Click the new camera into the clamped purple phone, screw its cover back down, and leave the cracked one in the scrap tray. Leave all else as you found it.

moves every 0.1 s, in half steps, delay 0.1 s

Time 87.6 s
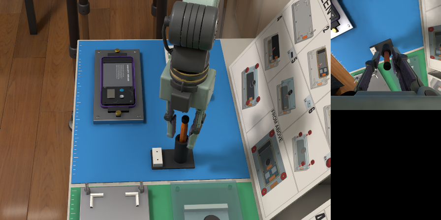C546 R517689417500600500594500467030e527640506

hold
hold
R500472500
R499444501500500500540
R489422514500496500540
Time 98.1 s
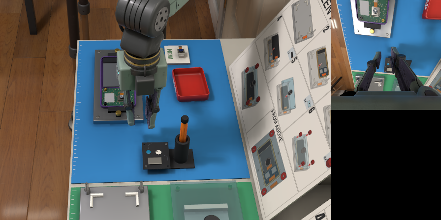C546 R496694432500600500600500497017e537639513

R489500526501610501500e514510511
R490500527500610500500e514508511
R487502527500612500500e513510510
R487502527500610500500e511510508
R487502527501608499500e510512507
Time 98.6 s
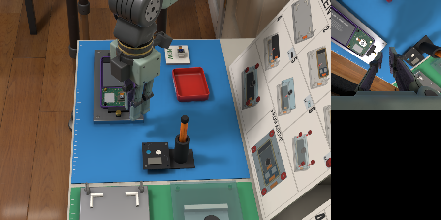C546 R493694439500600500552500415017e540641516

R487502527501608499500e511508511
R487502527500610500500e511506511
R489500526501608501500e511510511
R490500527500610500500e511510511
R487502527500610500500e510510510
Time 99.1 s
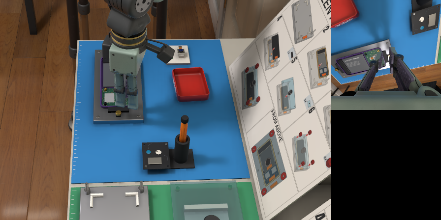C546 R490694446500600500459500409017e543644519

R487502527501608499500e509510508
R489502526501608499500e509512508
R490504524500602500500e509510508
R492512520500576500500
R493520513500548500500
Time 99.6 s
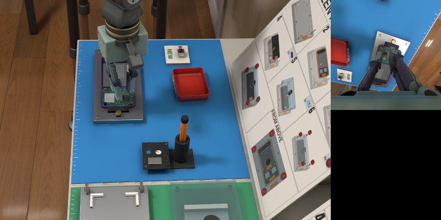C546 R487695453500600499402500479017e545646521

R497518506501524499500
hold
hold
R500500500
hold
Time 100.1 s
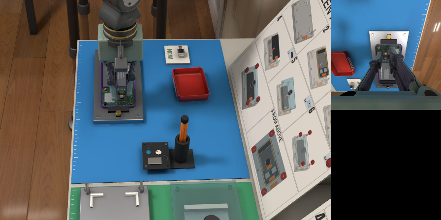C546 R487698454501600500400501495017e546648521

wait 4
R500510500
R500520500
R500522500
R500516500
hold
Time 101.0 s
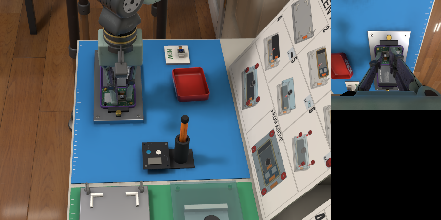C546 R487701454501600500400501494016e546650521

hold
R500506500501500501492
hold
hold
hold
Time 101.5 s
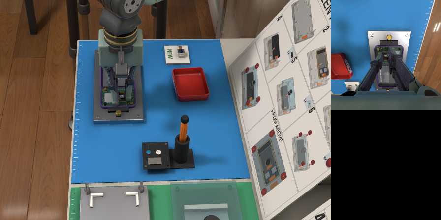C546 R487701454500600500400500494009e546650521

hold
hold
R497508500500500500514
hold
hold
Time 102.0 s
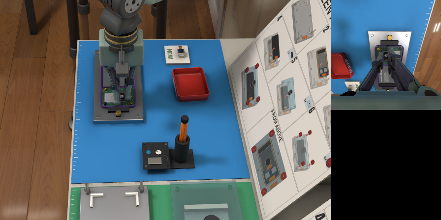C546 R487701454500600500400500494012e546650521

R500508500
hold
hold
hold
hold
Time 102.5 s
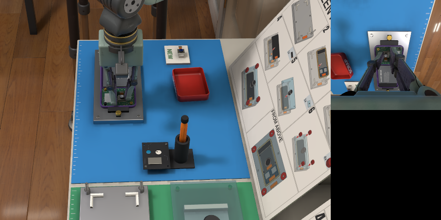C546 R487701454500600500400500494021e546650521

R500496500
R500488500
R500488500
hold
hold
hold
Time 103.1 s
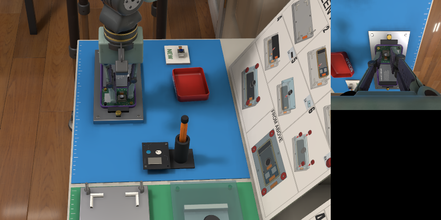C546 R487699454500600500400500494022e546649521

R500498500500500500495
hold
R500500500
hold
hold
hold
